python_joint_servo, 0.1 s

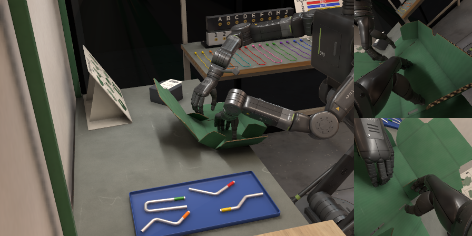R joints 76 38 -86 95 56 -55 37, 545 -108 912, 0 0 -100, 89 45 0, 50, tips 15 15 125, 21 80 126, 4 79 125, -13 80 122, -27 82 110. L joints 46 13 -33 75 67 -88 -60, 498 45 865, 2 -3 -100, 4 100 -3, 96, tips 15 13 122, 21 -106 124, 4 -106 125, -13 -107 121, -28 -103 103. Torso joints 319. Base. Camera 959 1402 1646, -17 -88 -44, -98 21 -6
right.servo_j([1.334, 0.667, -1.496, 1.655, 0.985, -0.953, 0.652])
right.gripper.move(0.050)
right.move_thumb(0.015, 0.015, 0.125)
right.move_index(0.021, 0.080, 0.126)
right.move_middle(0.004, 0.079, 0.125)
right.move_ring(-0.013, 0.080, 0.122)
right.move_little(-0.027, 0.082, 0.110)
left.servo_j([0.795, 0.230, -0.579, 1.316, 1.166, -1.529, -1.039])
left.gripper.move(0.096)
left.move_thumb(0.015, 0.013, 0.122)
left.move_index(0.021, -0.106, 0.124)
left.move_middle(0.004, -0.106, 0.125)
left.move_ring(-0.013, -0.107, 0.121)
left.move_little(-0.028, -0.103, 0.103)
torso.move(0.319)
base.move(0.000, 0.000, 0.000)

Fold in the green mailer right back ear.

right.servo_j([1.335, 0.665, -1.496, 1.649, 0.988, -0.952, 0.649])
right.move_index(0.021, 0.081, 0.125)
left.servo_j([0.785, 0.224, -0.588, 1.285, 1.159, -1.517, -1.060])
left.move_thumb(0.013, 0.008, 0.123)
left.move_middle(0.003, -0.109, 0.126)
left.move_ring(-0.013, -0.106, 0.122)
left.move_little(-0.028, -0.104, 0.102)
